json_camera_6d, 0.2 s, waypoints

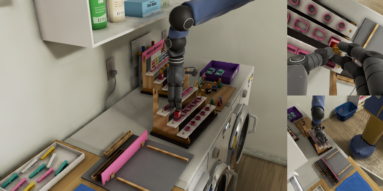R 134 38 1137, 5 91 41, -20 41 -89, 0, tips 0 -14 176, 15 14 178, -15 3 176. Camera 720, -4 -89 -46
{"arm": {"position": [0.134, 0.038, 1.137], "rotation": [0.978, 0.041, -0.204, -0.203, 0.410, -0.889], "gripper": 0.000, "thumb": [0.000, -0.014, 0.176], "index": [0.015, 0.014, 0.178], "middle": [-0.015, 0.003, 0.176]}}

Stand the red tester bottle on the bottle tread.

{"arm": {"position": [0.134, 0.042, 1.139], "rotation": [0.977, 0.038, -0.210, -0.207, 0.408, -0.889], "gripper": 0.000, "thumb": [0.000, -0.011, 0.175], "index": [0.015, 0.009, 0.176], "middle": [-0.015, 0.004, 0.176]}}
